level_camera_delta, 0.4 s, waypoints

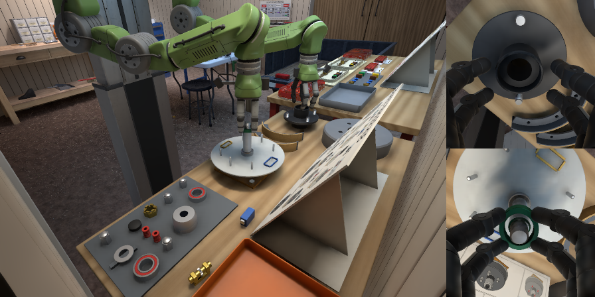R 55 306 615, -1 100 0, 11 0 99, 24, tips 19 -22 146, 18 18 145, -18 18 145, -18 -21 146. L 295 355 890, 0 100 0, 16 0 -99, 60, tips 18 38 147, 18 -38 147, -18 -38 147, -18 38 147. Base. Camera 450, -3 53 85, 100 5 0

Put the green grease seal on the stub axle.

R500556500500500500487t500505498i500493498m500492497r500508498 L500500500500500500501i500500500m500500500r500500500 B500500500
